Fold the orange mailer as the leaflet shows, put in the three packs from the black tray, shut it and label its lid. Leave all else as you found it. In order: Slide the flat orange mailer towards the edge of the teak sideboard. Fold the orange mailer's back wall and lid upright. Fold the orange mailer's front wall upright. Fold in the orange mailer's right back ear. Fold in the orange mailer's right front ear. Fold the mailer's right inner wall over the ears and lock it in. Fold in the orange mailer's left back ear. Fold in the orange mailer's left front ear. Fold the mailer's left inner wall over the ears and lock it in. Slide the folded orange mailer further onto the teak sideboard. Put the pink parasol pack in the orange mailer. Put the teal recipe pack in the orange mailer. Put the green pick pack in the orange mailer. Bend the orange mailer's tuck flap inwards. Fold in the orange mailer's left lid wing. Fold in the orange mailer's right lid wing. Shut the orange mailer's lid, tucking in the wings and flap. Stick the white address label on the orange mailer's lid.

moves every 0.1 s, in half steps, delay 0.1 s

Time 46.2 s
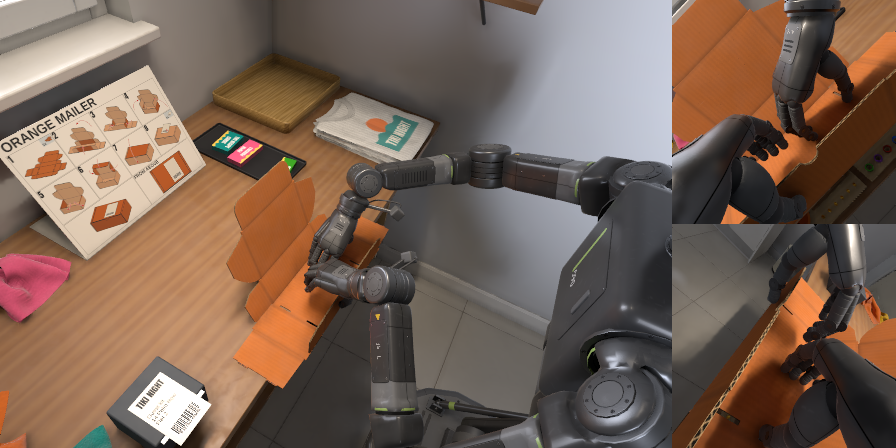C547 R520710414491600504453499412065t516507624i520588625m504586625r488586622l473585610e607655451 L520703387491599508572512432059t515488624i521413625m504414625r488413622l474417611e547683292

L496530502t500503500
L498518500
L498516500t500502500
L496514500
L498518500
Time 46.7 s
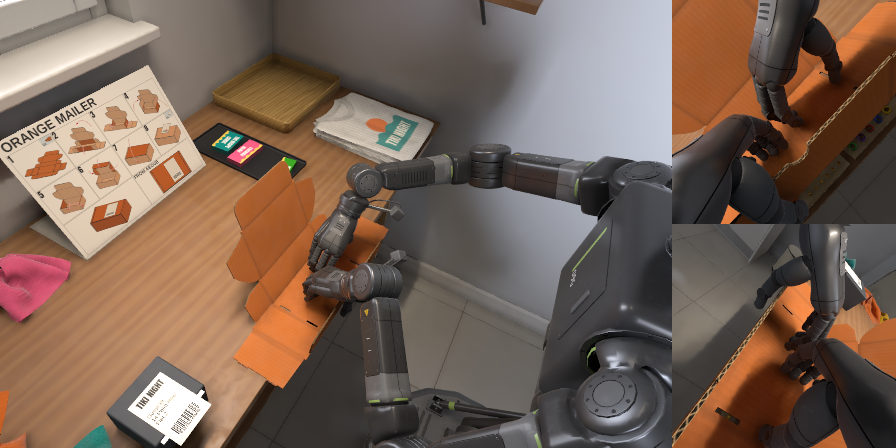C547 R520710414491600504453499412065t516507624i520588625m504586625r488586622l473585610e607655451 L520710387499600500573501431064t515493624i521413625m504414625r488413622l474417611e547683295

L498518500
Lm500498500
Lm500497501
hold
hold
R506506504l500501499 L498520498m501496501
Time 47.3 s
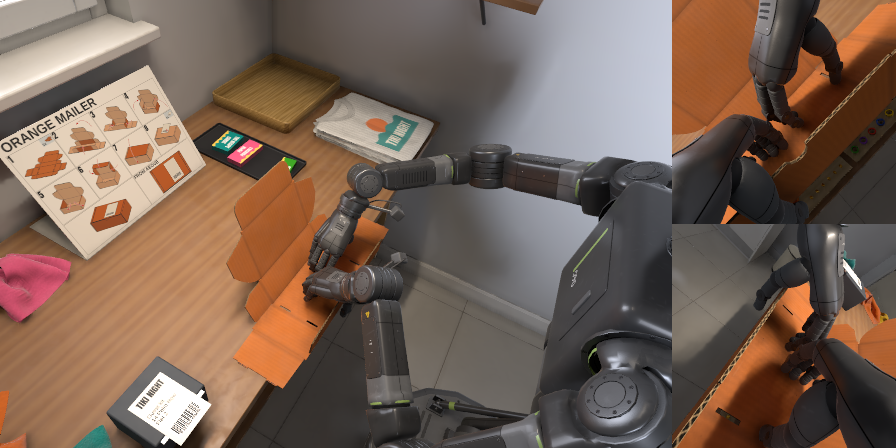C547 R520710414491599504453499412065t515507624i520588625m504586625r488586622l473585610e607655451 L520710388498600502573503431064t515493624i521414625m504415625r488413622l474417611e547683294

R508480504500502496500t500499500i501500500m500502500r500501500l500504499 L498522498
R514442504498514496500t500497500i501500500m500503500r500503500l499506498
R518408506496528496500t500496500i500502500m500503501r500504500l499507498 Lt500499501i500498501m500495502
R526408516494538494500 Li500497501m500494502
R524426530492544492500i500501500m500501500r500501500
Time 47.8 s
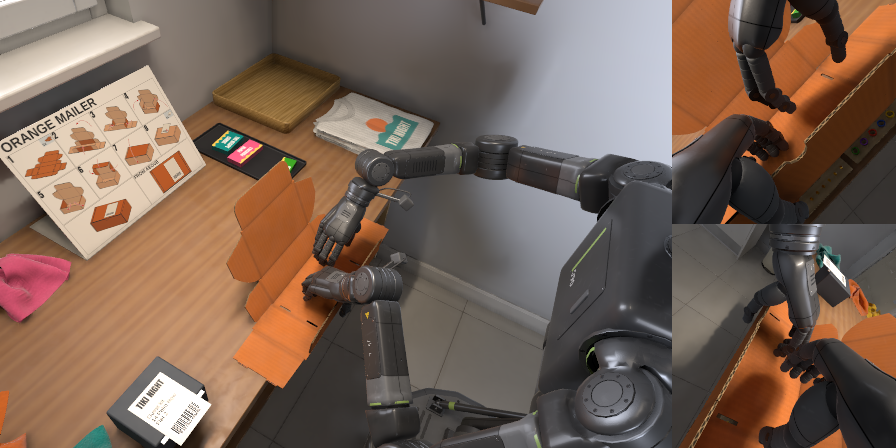C547 R523700415494600504445500417068t515505625i521589625m504589625r488589622l473588610e611651456 L519710388498600503573504431063t515494624i521415625m504416625r488413622l474417611e548684294

R521454546490548490500 L500522498i500496500m500494502
R517470558488552490500l500501500 Lt500501500i500498500m500497501r500501500l499495498
R517482562488552490500 Lm500499500r500506500l499500498
R515486564488552492500e544482523 Li500499499m500500501l499501499
R511492568488552490500 Li500499500
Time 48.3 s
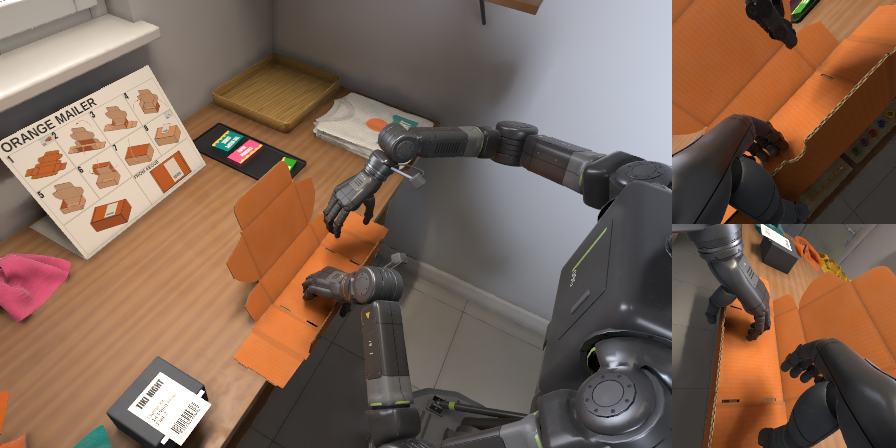C547 R530688426501600496415499447071t515504625i521590625m504590625r487590622l473591609e622646463 L519710388497600503573504431064t515494625i521415626m504415625r488415622l473415610e548684294

R505498572486550490500
R499508576486550488500
R495516580486552486500
R489522578486552486500
R485530572486550486500
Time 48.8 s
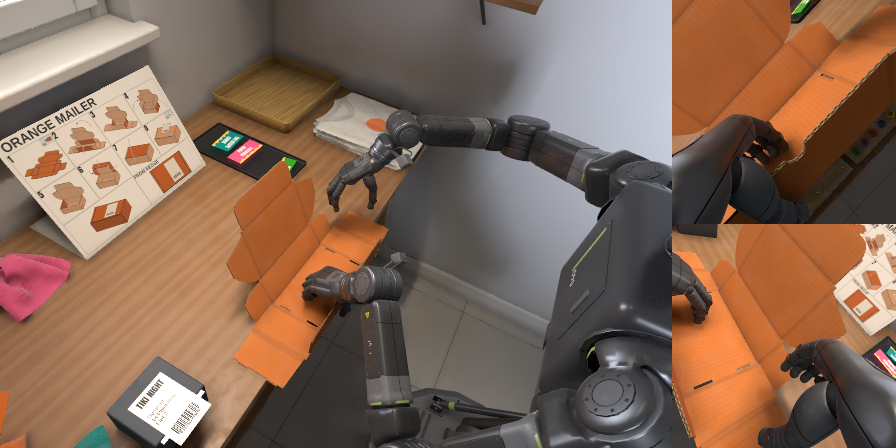C547 R531689446506598481400505494071t515504625i521590625m504590625r487590622l473591609e629644466 L519710388497600503573504431063t515494625i521416625m504416625r488419622l473417610e548684294

R473550548486538486500
R462568522488526486500
R456570491490516488500
R462554466494510492500
R479532454
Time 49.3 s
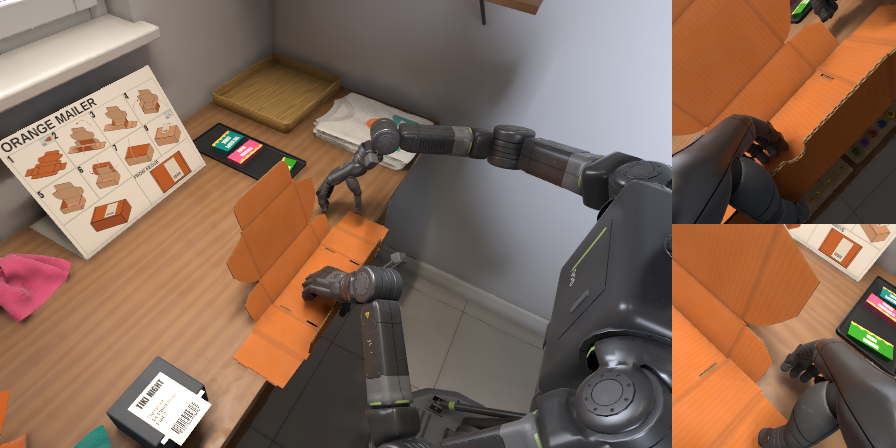C547 R524702452510594468403517519071t515504625i521590625m504590625r487590622l473591609e621648462 L519710388497600503573504431063t515494625i521416625m504417625r488419622l473417610e548684294

R501516454e504506500
R524506460502498504500e530502512
R540502466502496510500e550502517
R548496463500490516500
R543494455498482520500
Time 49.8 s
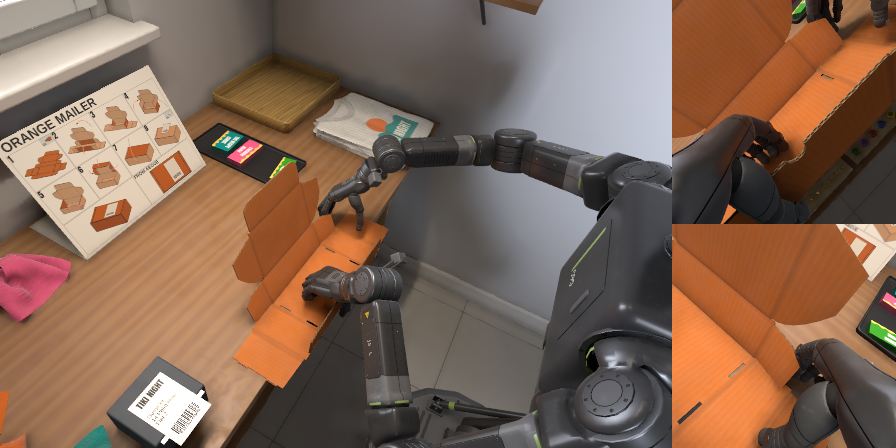C547 R526706443508595468403515519071t515504625i521590625m504590625r487590622l473591609e624650462 L519710388497600503573504431063t515494625i521416625m504417625r488419622l473417610e548684294

R525492454494472522500
R505492454494466520500i501498500
R485494454498472518500
R471496452504488514500i501498500
R467502454508508508500i501499500
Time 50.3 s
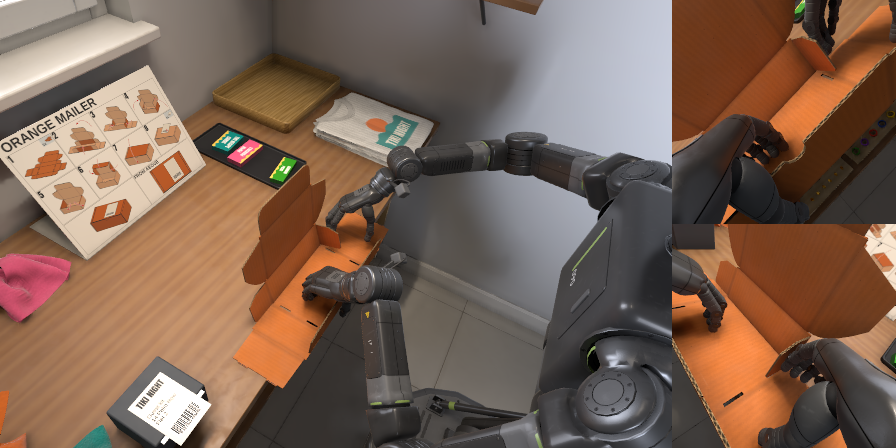C547 R531704431498594467400496497070t515504625i521589625m504590625r487590622l473591609e632653463 L519710388497600503573504431063t515494625i521416625m504417625r488419622l473417610e548683294

R465506458510526504500
R468508460510542502500
R470508464508550502500
R470508470508552502500i500501500
R468508476508548500500i500502500
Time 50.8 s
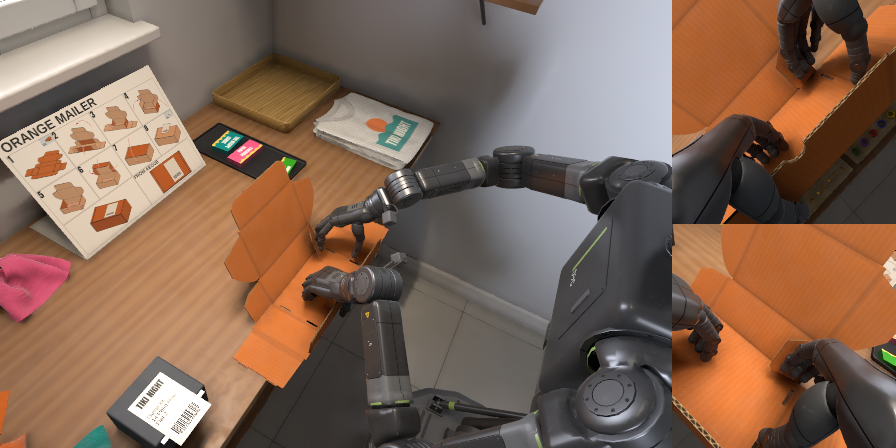C547 R523705421486596477404492525070t515504625i521588625m504589625r487590622l473591609e626659458 L519710388497600503573504431063t515494625i521416625m504416625r488419622l473417610e548683294

R468510482510544498500
R470510488508536496500i500503500e454520463
R492504502502504498500
R516492518496470500500
R532486530494450502500
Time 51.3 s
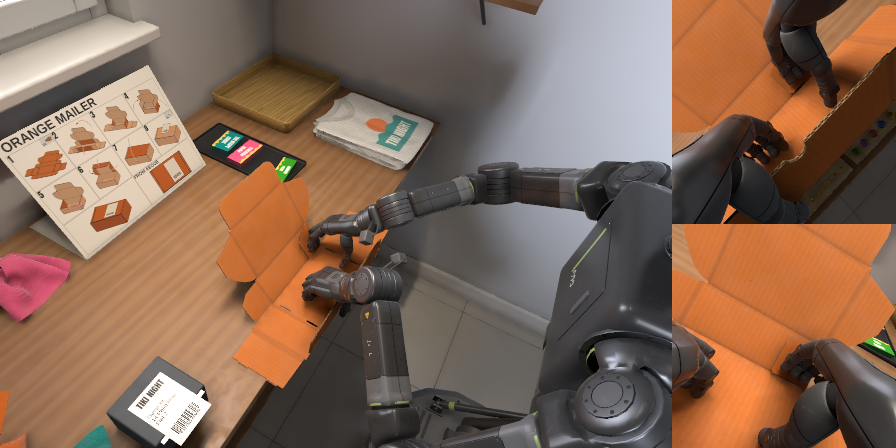C547 R518707418483597485411492545071t515504625i521590625m504590625r487590622l473591609e618666450 L519710388497600503573504431063t515494625i521416625m504416625r488419622l473417610e548684294

R534484532490446504500
R533480542488452502500
R531472554490458498500
R537456552494468498500i500499500
R547442545500476500500
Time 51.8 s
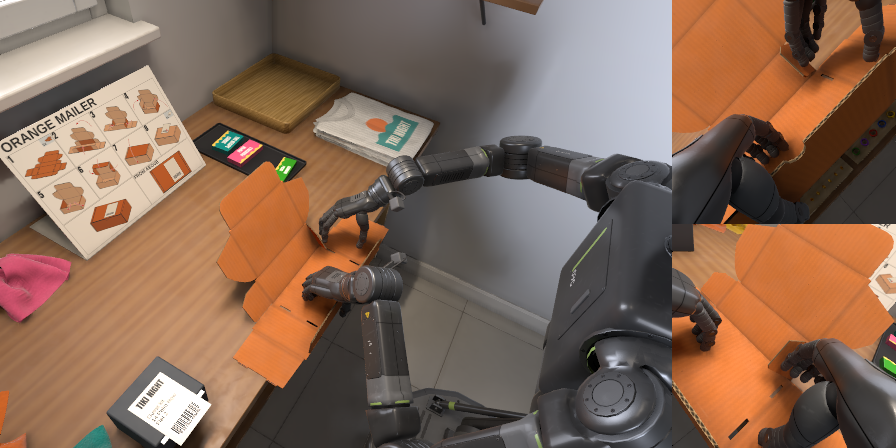C547 R527702428491596472400493507071t515504625i521590625m504590625r487590622l473591609e629655462 L519710388497600503573504431063t515495625i521416625m504416625r488419622l473417610e548684294

R558430531504486500500
R560428523508492498500
R540450512506496498500
hold
hold
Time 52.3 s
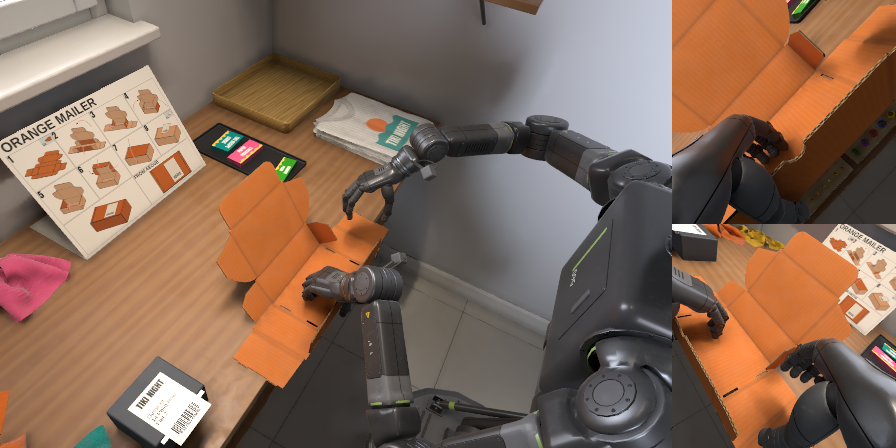C547 R539687435494597476400493497071t515504625i521590625m504590625r487590622l473591609e641644469 L519710388497600503573504431063t515494625i521416625m504416625r488419622l473417610e548683294

hold
hold
hold
R494500500
R492500500
hold
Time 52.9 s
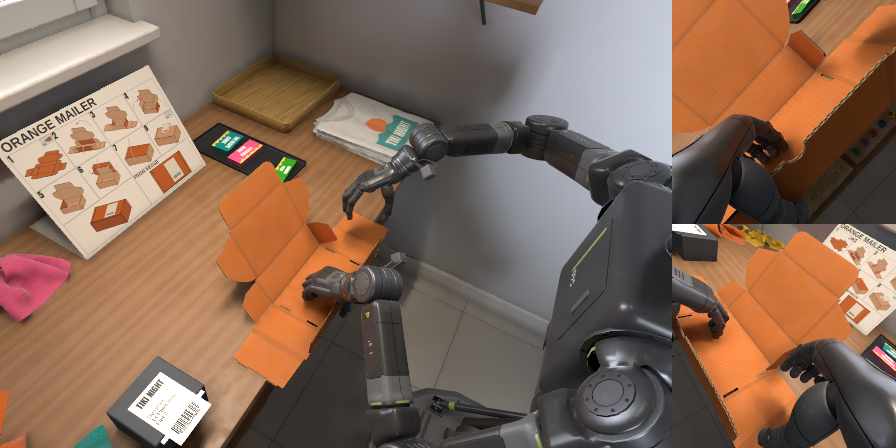C547 R539687435494597475400493497071t515504625i521590625m504590625r487590622l473591609e641644469 L519710388497600503573504431063t515495625i521416625m504416625r488419622l473417610e548684294

hold
hold
R536502486518490508500
R572504473536482514500e566478511
R596506465546476517500
R592508467544478515500
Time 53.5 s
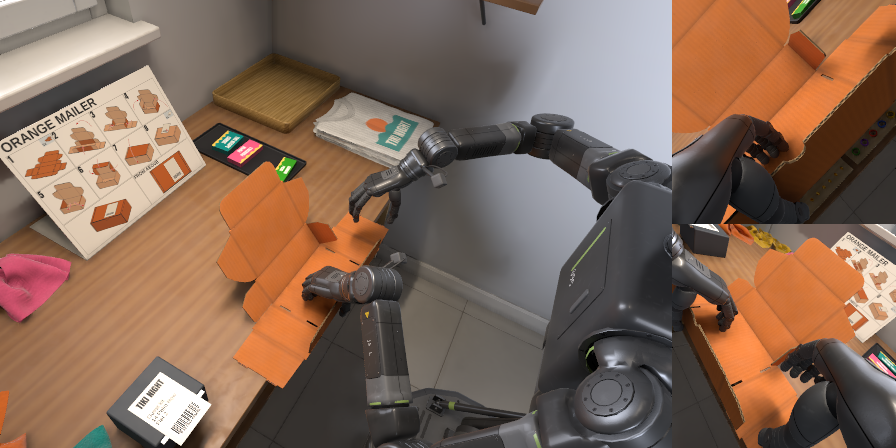C547 R543687433492598483401490492071t515504625i521590625m504590625r487590622l473591609e647642470 L519710388497600503573504431063t515495625i521417625m504417625r488419622l473417610e548684294

R576522471536482512500
R556538475526486510500
R532554482514492504500
R514562488
R502566492
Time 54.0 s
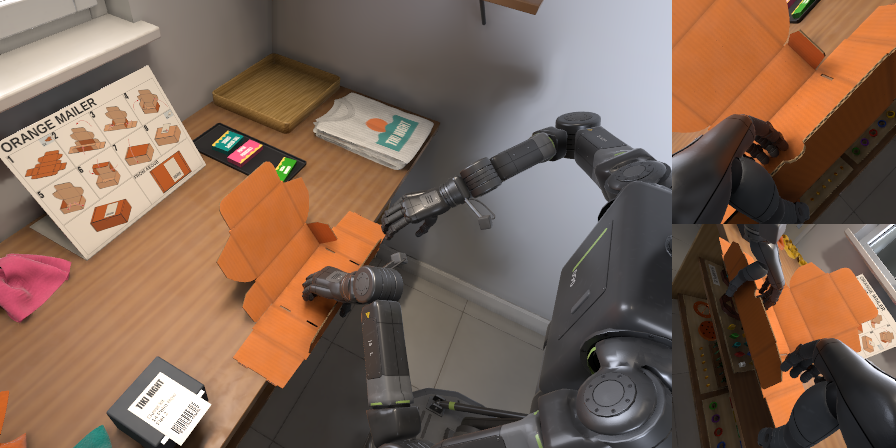C547 R563694427480597512405484472071t515504625i521590625m504590625r487590622l473591609e661641469 L519710388497600503573504431064t515494625i521416625m504416625r488419622l473417610e548684294

R496560498500500500500
R482542508
R466522520500498498500
R452508527502496494500 Lm500499500
R444500525502494494500
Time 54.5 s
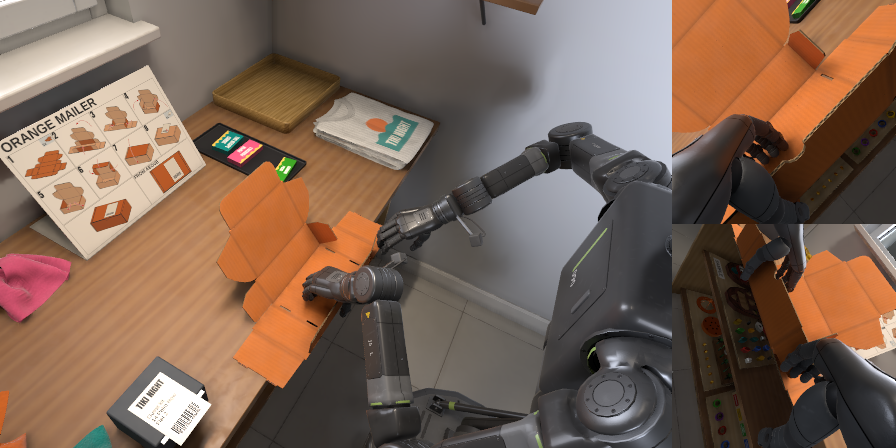C547 R561707428480597512405485472071t515504625i521590625m504590625r488590622l473591609e659647467 L519710388497600503573504431064t515494625i521416625m504416625r488419622l473417610e548684294

R438496515502494494500
R438494507500494492500 Lm500498500r500494500l500494499
R440492495498492490500e434498501
R460492492e456494501
Rm499501500
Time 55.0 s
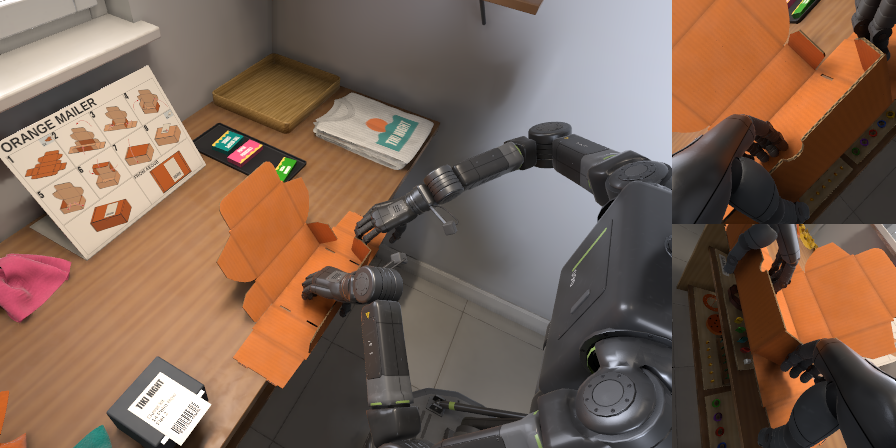C547 R548706431486598512406491466070t515504625i521590625m504589625r488590622l473591609e645648468 L519710388497600503573504431064t515494625i520416625m504415624r488414622l473412609e548684294

Rm500501500 Lm500500501r500506500l500506500
Ri500501500
R498500500 L498500500500500500500
hold
Lm500499500r500494500l500495501
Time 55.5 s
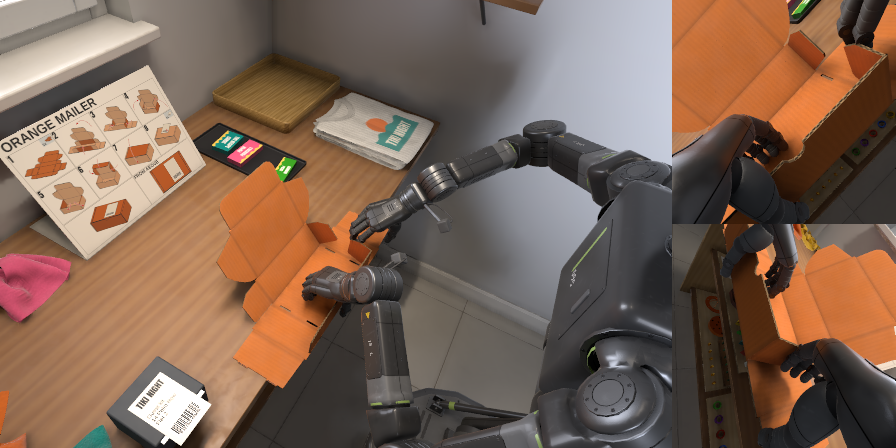C547 R546706430487598511407491465071t515504625i521589625m504590625r488590622l473591609e643647468 L519710388497600503573504431064t515494625i521416625m504415625r488419622l473417609e548684294

Lm500501500r500501500l500500501
Lr500502500
R498498496m500499500 L502504496498500498500t500496500i500502500
R490496490500496498500 L502512494494500494500t500493500i500503500m500502500
R480494482498494494500 L504520492492498492500
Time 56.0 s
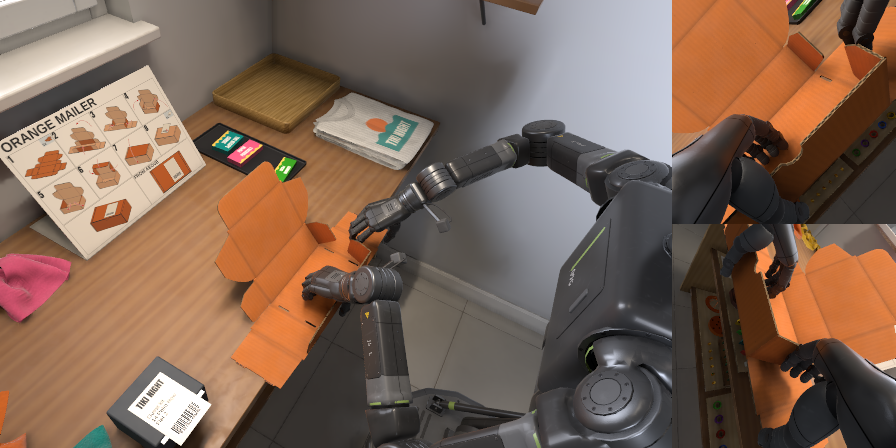C547 R545706430487598511407491465071t515504625i521590625m504590625r488590622l473591609e643647468 L519710388497600503573504431064t515494625i521414626m504415625r488419622l473418610e548684294

R470492468496490488500 Li500504500m500503501r500501500l500501499
R467490456494486482500 L504522490t500496499i500505500m500505500r500502500l500502499
R473490448492480480500m500501500 Li500506500r500503500l500502500
R485490446492480480500 L504522492494500494500t500496499i500507500m500507500r500503500l499502500
R499492452494484484500 Lt500497500l499502500
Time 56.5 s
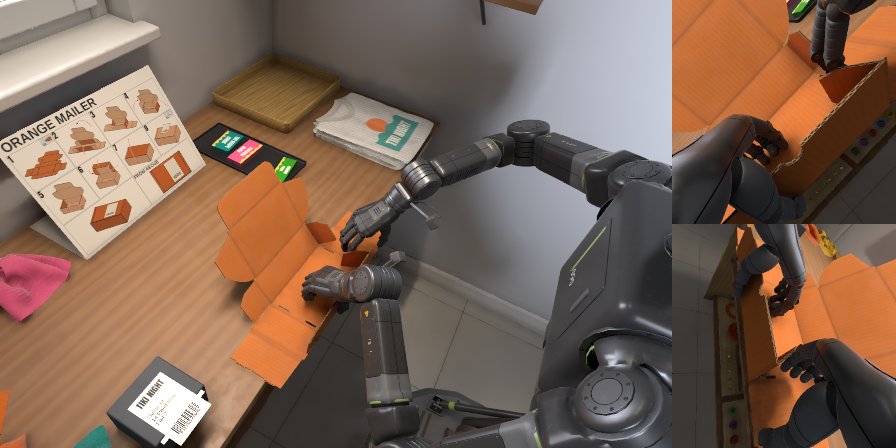C547 R540704424495600507409499458070t515504625i521589625m504589625r488590622l473591609e631647466 L519710388498600503573503432058t515487625i521414625m504415625r488421622l473419609e548684294

R510494460496488490500 Lt500499500r500502500l500502500
R518498470 Lt500500501i500505500m500505500
R514496482 Lm500505501
R498494506498506502500 Lt500501500
R484488524496510504500 Li500504500
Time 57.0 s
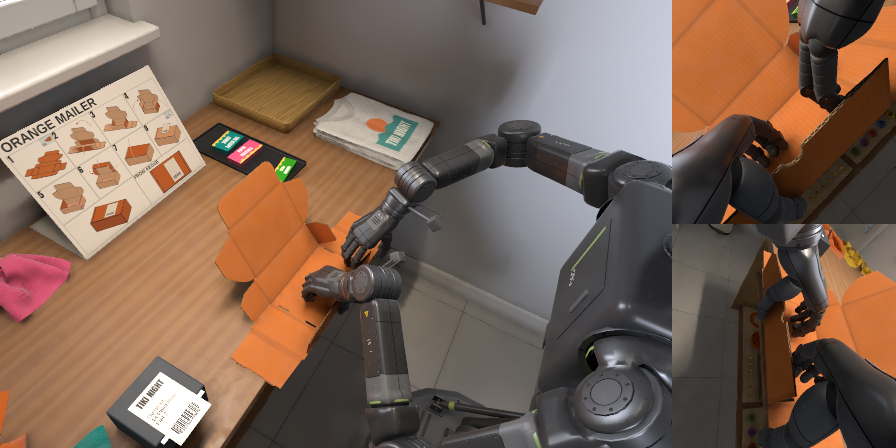C547 R542703414504600503415505448071t515504625i520590625m504590625r488590622l473591609e627647465 L519710388498600503573503432058t515488625i521415625m504416624r488424622l473422609e548684294

R484478540492514506500
R493468544488516504500 Lt500501500
R503458546482520504500
R513450544476522504500
R525442542468528502500
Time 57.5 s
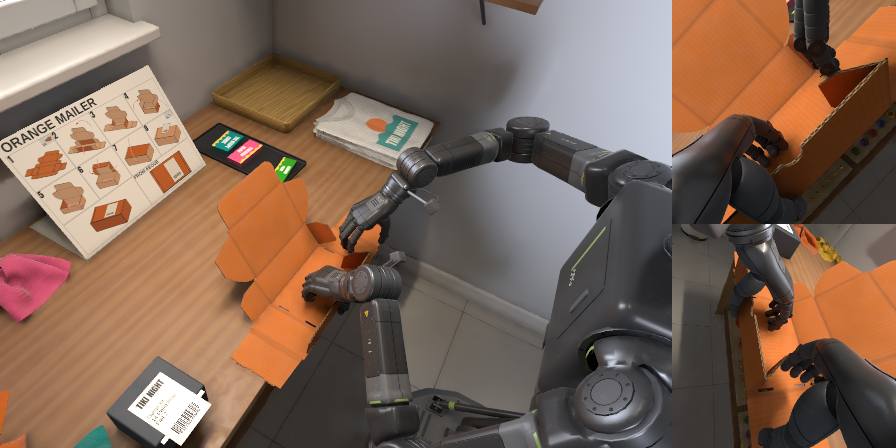C547 R540697422500600494409498459071t515504625i521590625m504590625r488590622l473591609e632645467 L519710388498600503573503432060t515490625i521415625m504416625r488424622l473422609e548684294

R528446536466528500500e564472517
R518466520478518500500
R506486506
hold
R498500498
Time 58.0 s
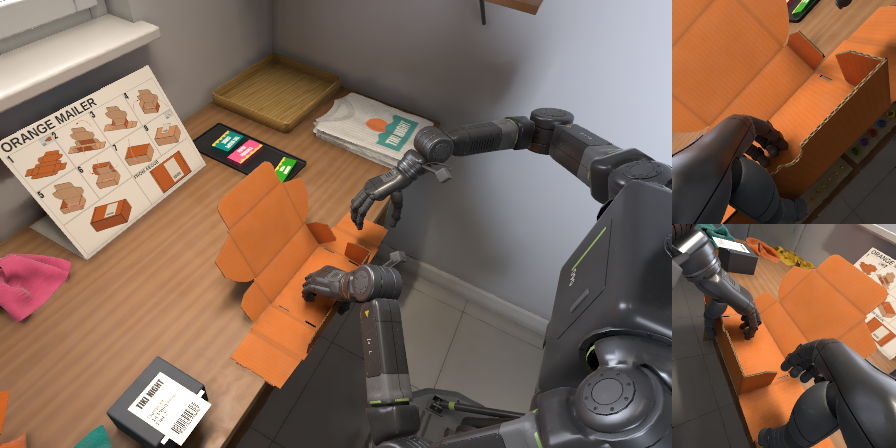C547 R545687429496596474403490477071t515504625i521590625m504590625r488590622l473591609e644640470 L519710388498600502573503432060t515490625i521415625m504416625r488424622l473422609e548684294

hold
R500502500498500500500 Lm500504501
R514510512488508500500
R532522526476516500500
R544530533468522500500
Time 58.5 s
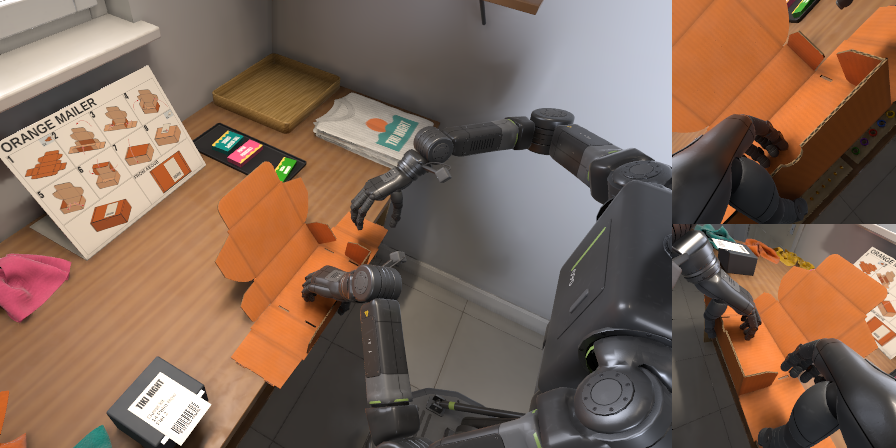C547 R545688429496596471403489479071t515504625i521590625m504590625r488590622l473591609e645640470 L519710388498600503573503432060t515490625i521415625m504416625r488424622l473422609e548684294

R544530535468524500500
R544532533468524498500
R544532533466522498500
R544532533466522500500
R544532533466522500500
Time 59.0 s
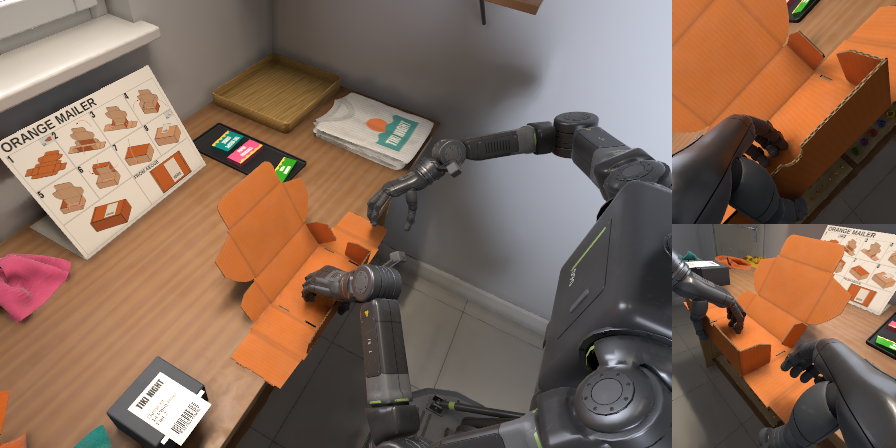C547 R557695437488584447401487502071t515504625i521590625m504590625r488590622l473591609e661641469 L519710388498600502573503432060t515490625i521415625m504416625r488424622l473422609e548684294

R546532533466524500500
R544532531468522500500
R542532531468522500500
R540534528466522498500e536532476
R530546524466522498500e530554468
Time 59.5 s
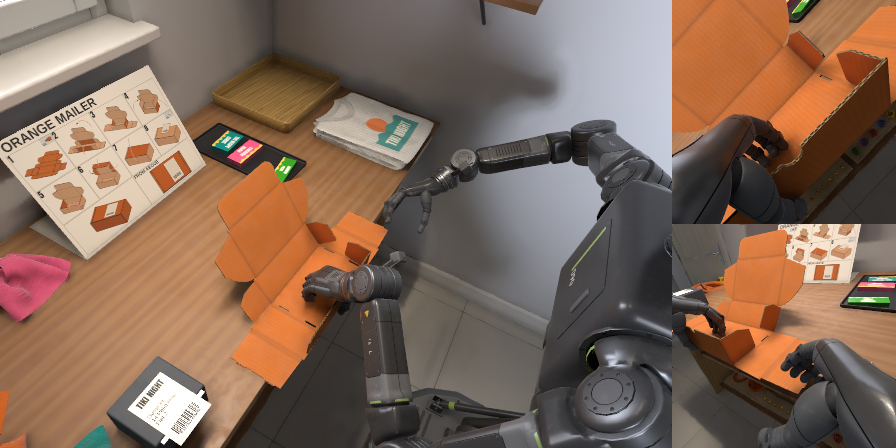C547 R568703445475566429404490525071t515504625i521590625m504590625r488590622l473591609e673643466 L519710388498600502573503432060t515490625i521415625m504415625r488424622l473422609e548684294

R518562516468522500500e518574460
R500572504472518500500e501588454
R486572492476516500500e489590450
R474552478486510498500e483572458
R470524470e486546472
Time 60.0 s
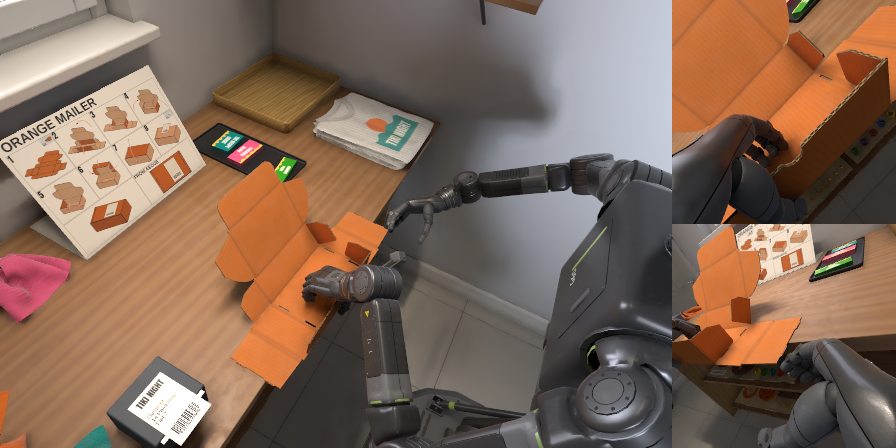C547 R571717448461546420410498543071t515504625i521590625m504590625r488590622l473591609e676661455 L519710388498600502573503432060t515490625i521415625m504415625r488424622l473422609e548683294

R472498472e492522486
R480486476500500500500
R488476488502498500500
R492466494502496500500
R492450500506490498500
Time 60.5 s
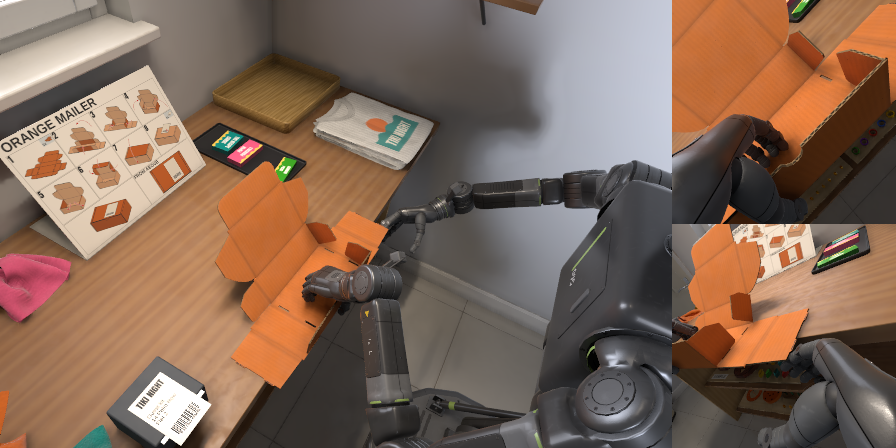C547 R566718443461544419410500544071t515504625i521590625m504590625r488590622l473591609e674667452 L519710388498600502573503432060t515490625i521415625m504415625r488424622l473422609e548683294

R488438500510484496500
R484428500514480494500
R484434496514480494500
R488454496510488496500
R494480498
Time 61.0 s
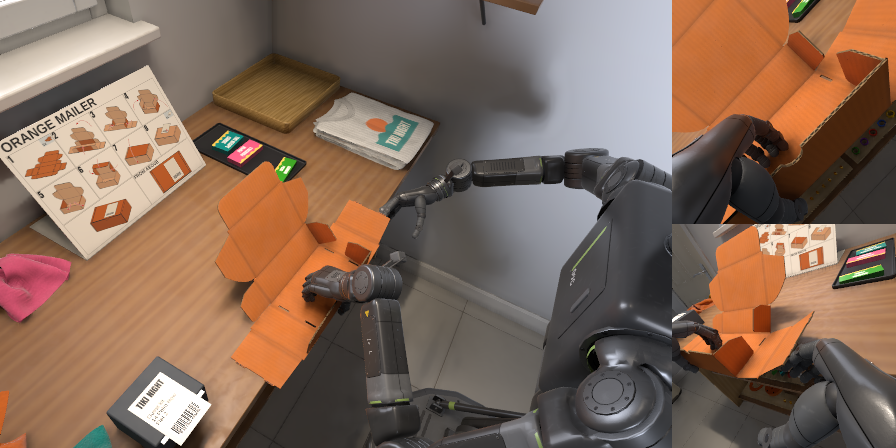C547 R564704442473552419405500532071t515504625i521590625m504590625r488590622l473591609e672656460 L519710388498600502573503432060t515490625i521415625m504415625r488424622l473422609e548683294

hold
hold
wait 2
R498498498500498500500
hold
hold
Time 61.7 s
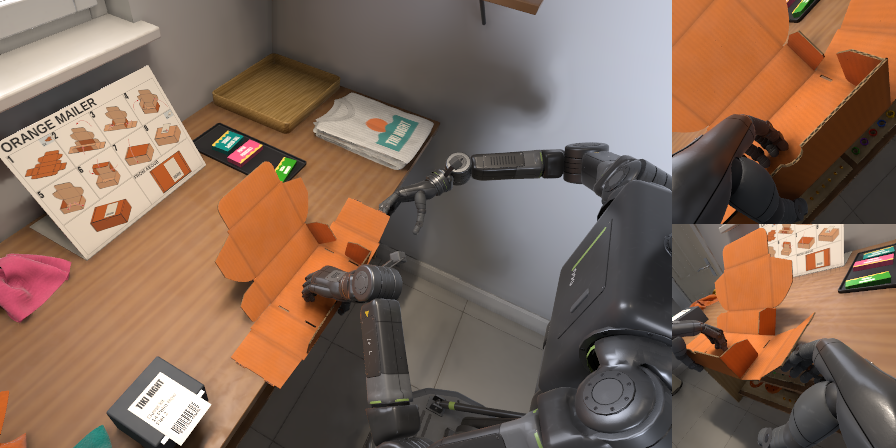C547 R563702442475554420405500530071t515504625i521590625m504590625r488590622l473591609e671654461 L519710388498600502573503432060t515490625i521415625m504415625r488424622l473422609e548683294

R498498498
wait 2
R486476488510498500500
R472454476520496498500
R464440468528494498500i501500500
R462444466528494496500
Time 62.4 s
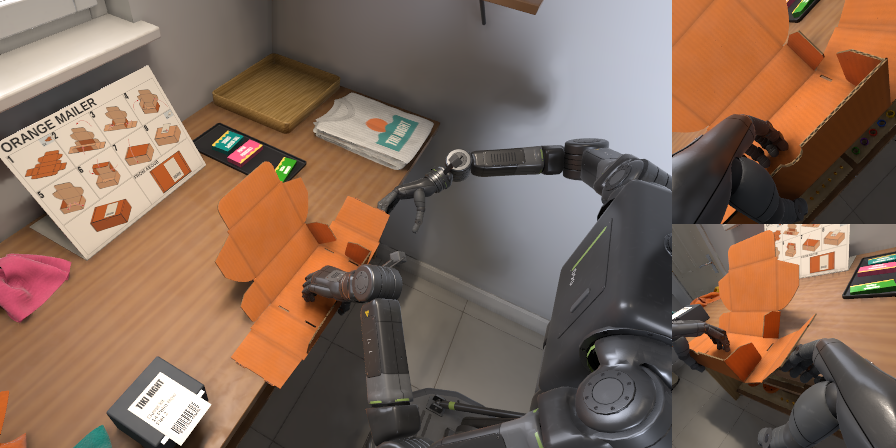C547 R561697440477559423404499528071t515504625i521589625m504590625r488590622l473591609e670651463 L519710388498600502573503432060t515490625i521415625m504415625r488424622l473422609e548683294

R462454464530498498500
R460462460534500500500i500501500
R459470456536502500500
R459474454536504500500
R461480456538504502500i500502500e452514501
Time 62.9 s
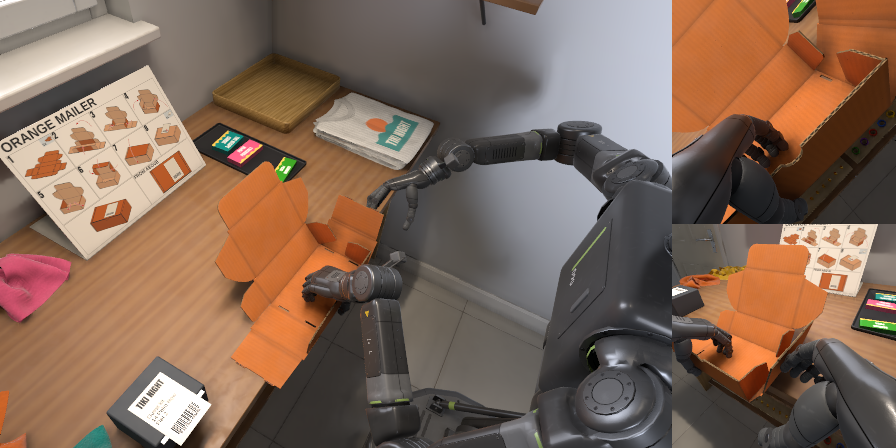C547 R552687432479579442403493525070t515504625i521589625m504590625r488590622l473591609e662645468 L519710388498600502573503432060t515490625i521415625m504415625r488424622l473422609e548683294

R462484460540506502500e446522497
R464492464540506502500
R468498468540506502500
R472502468540504502500
R472504468540504504500i501501500
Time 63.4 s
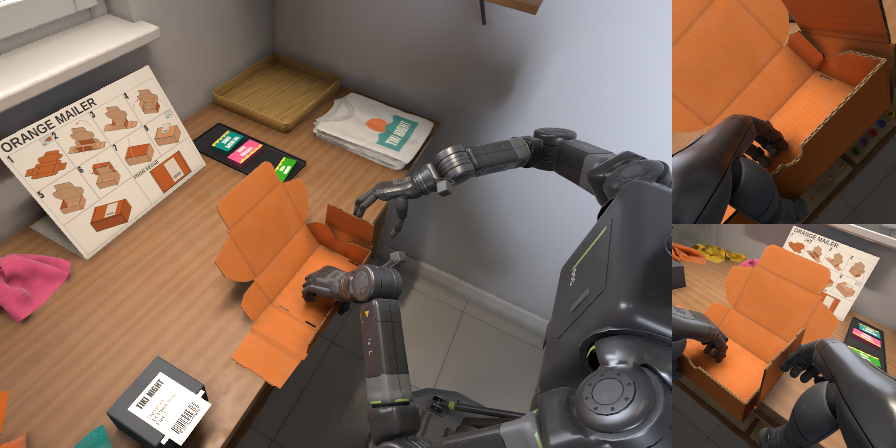C547 R544685424477592468405485526071t515504625i521589626m504590625r488590622l473591609e648651466 L519710388498600502573503432060t515490625i521415625m504415625r488424622l473422609e548683294

R474508470538510508500
R478516474532514512500
R482522474528520516500
R484526478524522518500i501502499
R488530480522520516500
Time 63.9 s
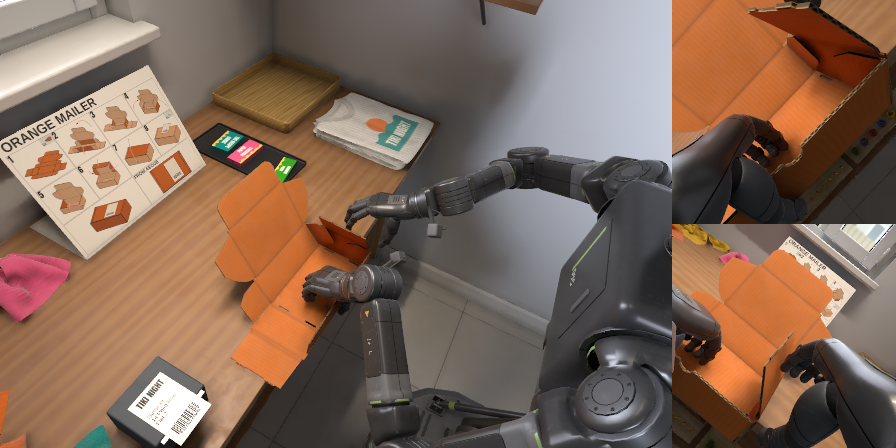C547 R537687418468595504410468528070t515504625i521589626m504590625r488590622l473591609e636662459 L519710388498600502573503432060t515490625i521415625m504415625r488424622l473422609e548683294

R490532486522516512500i501502500
R494532490524512506500i501502500
R494530490528508502500e478522474
R492528490532506494500i501498501
R492524490534504488500
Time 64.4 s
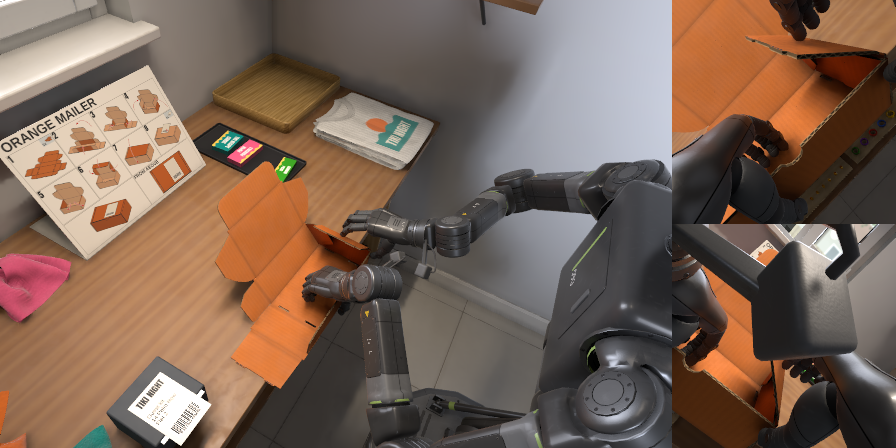C547 R535692416460588525418453533073t515504625i521593625m504590625r488590622l473591609e631672450 L519710388498600502573503432060t515490625i521415625m504415625r488424622l473422609e548683294

R494518492524502488500i501496501
Rt500502500i501497501m500499500r500499500l500499500
Rt500508500i500494500m500498500r500496500l500497501
hold
Rm500498500r500496500l499500499
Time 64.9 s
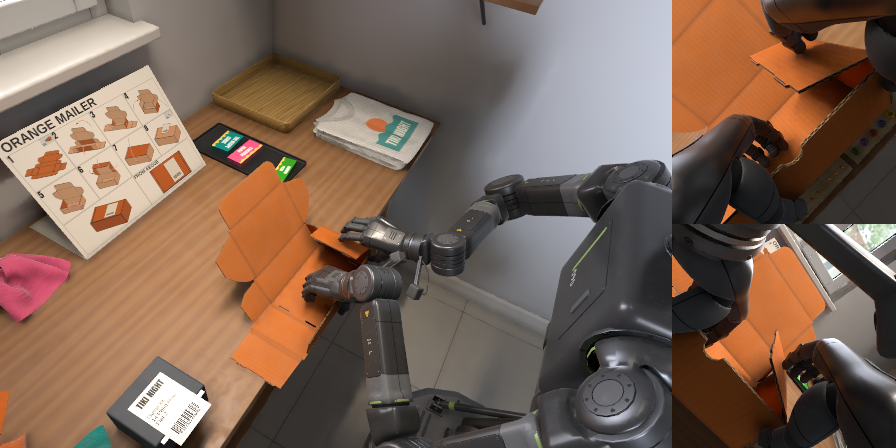C547 R535695415464583543417451526072t515504624i521593625m504589625r488589622l473587610e626674446 L519710388498600502573503432060t515490625i521415625m504415625r488424622l473422609e548683294

Rt501507500i501493501m500498500r500497500l500499499 Lt500503500i500498501m500498501r500489500l500491500
Rt501507500i501492501m500498500r500497500l500499499 Lt500501500i500499501m500499501r500490500l500490500
Rm500498500l499500499 L504508492t500504500i500495500m500495501r500489500
Rt500505500i501493501l499502498 L502490492i500495500
Rt500503500 L500462494m500497501
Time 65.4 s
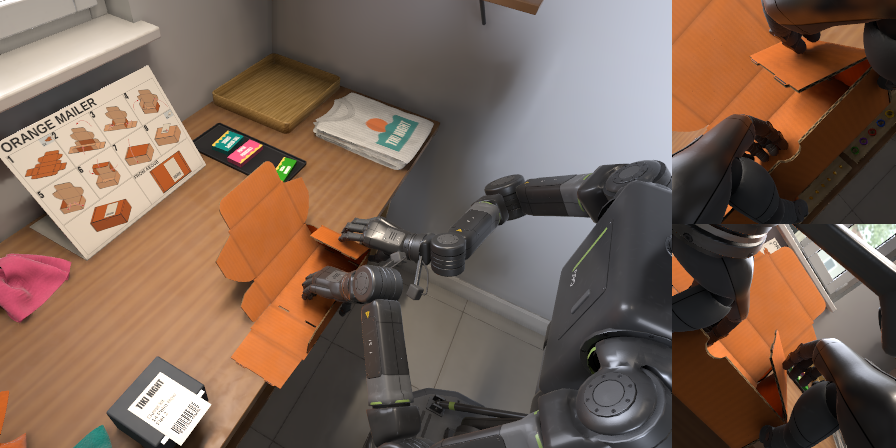C547 R535695415464583543417451526068t515507624i520593625m504586625r488583622l474582611e626674446 L520710388498600502573503432065t515492625i521413626m504412625r488414622l473412609e548683294

Ri501494500m500501500 L500432498i500499500m500499500l500499500
Rt501502500 L500414502i500501500m500501500
Rt501501500i501496500 L494412506i500502500l500499500
L472408520504502504500l500498499
L448406539508502508500m500501500
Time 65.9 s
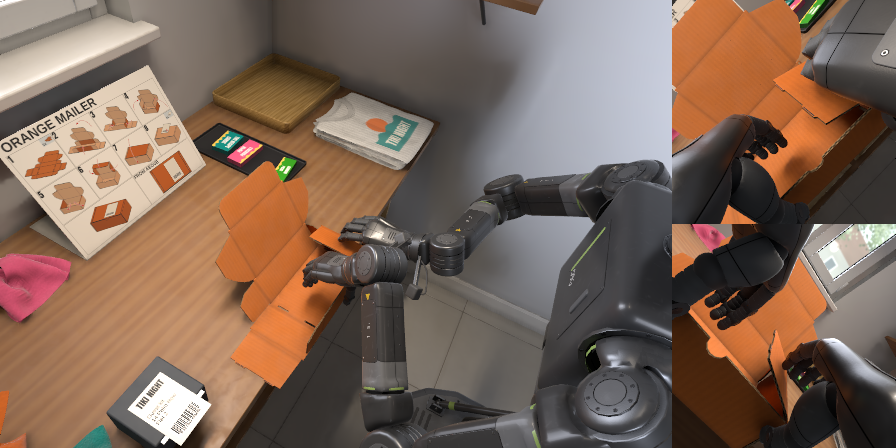C547 R534695415464583542417451526068t515506624i521592625m504587625r488583622l473585609e626674446 L519695387500600500573500432069t515495625i521411626m504410626r488411622l473411609e543679299

L429404551510502510500
Rt500501500 L425406555510504510500e457438553
L423406557510504512500e446420539
L423408557510504512500e450416537
Ri500496501 L419412555510502510500e467424542
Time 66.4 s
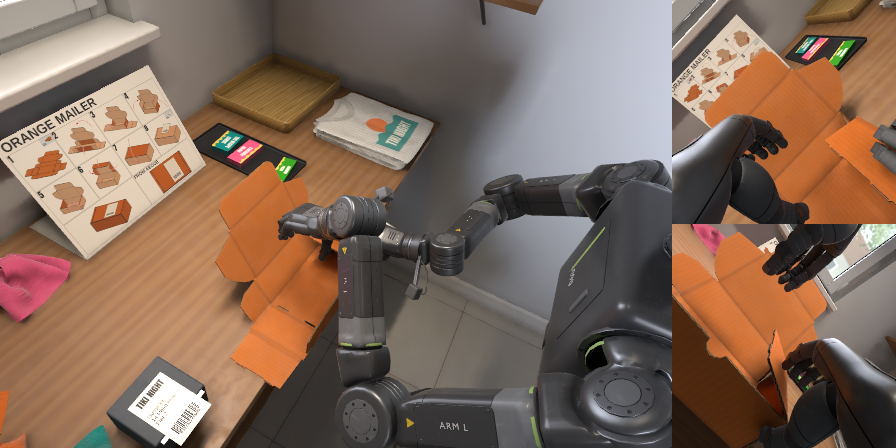C547 R534695415464583542417451526069t515506624i521592625m504587625r488583622l473585609e626674446 L505674398494600507571509430068t515495625i521411626m504411626r488411622l474412610e532665311

L417422557510502510500e481434548
L409436557508502508500
L403456557
L413482549
L434508537
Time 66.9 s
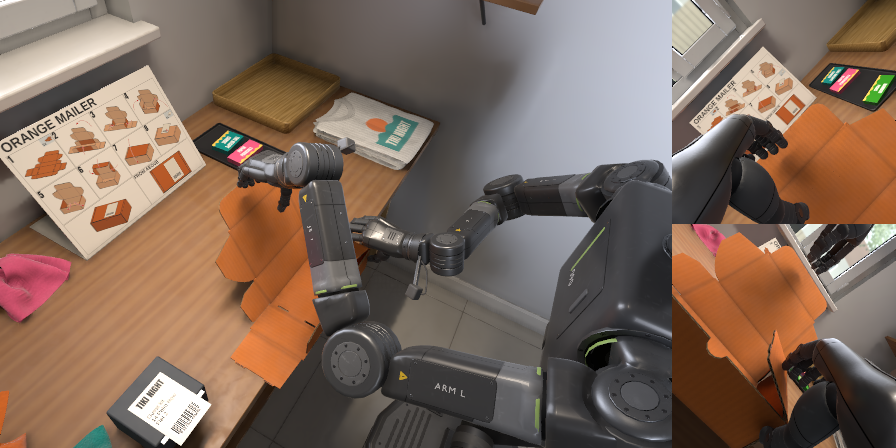C547 R534695415464583542417451526069t515506624i520592625m504587625r488583622l473585609e626674446 L480654415487598514568519430068t515495625i521411626m504411626r488411622l474413610e526645324

L460532520
L486546506
L508544492
L522526484
L534504478
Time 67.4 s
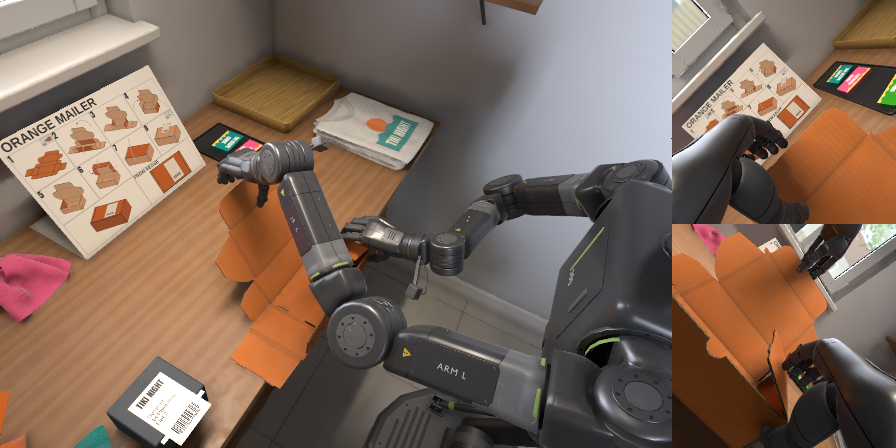C547 R534695415464583542417451526069t515506624i520592625m504587625r488583622l473585609e626674446 L471660420487598514568519430068t515495625i521411626m504411626r488411622l474413610e528643330

L542488473
L552478469
L558470465
L564470463
L566474461e496516468
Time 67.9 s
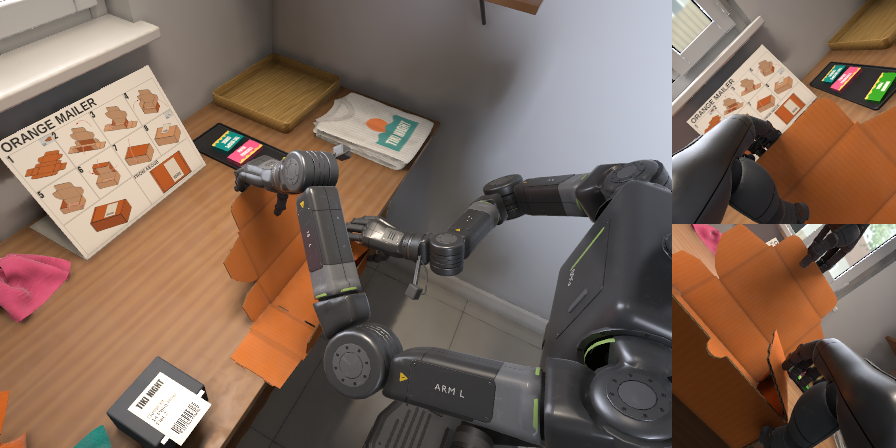C547 R534695415464583542417451526069t515506624i520592625m504587625r488583622l473585609e626674446 L481659415486598514568520430068t515495625i521411626m504411626r488411622l474413610e527650322

L566480461e496516470
L566484461e498516472
L566488463500500498500
L564490465
L560496465
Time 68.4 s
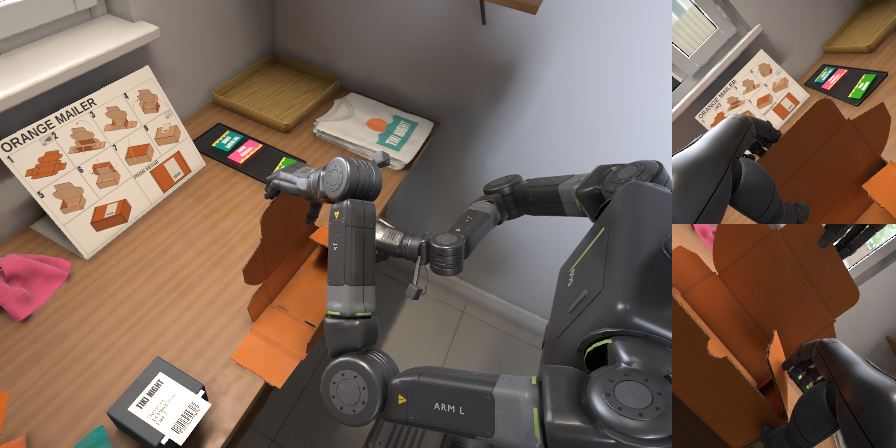C547 R534695415464583542417451526069t515506624i520592625m504587625r488583622l473585609e626674446 L497653405486598515569520430068t515495625i521411626m504411626r488411622l474413610e527654315

L556498467
L548500471
L540502478
L526502486
L512500492
